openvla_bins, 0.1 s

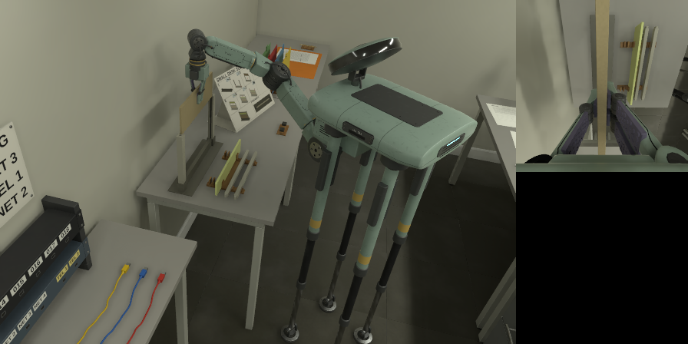R -253 -309 1803, -8 80 59, 97 21 -15, 9. Base. Camera 1188, 8 -80 -59

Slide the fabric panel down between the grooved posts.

127 134 133 128 128 128 0 128 128 128
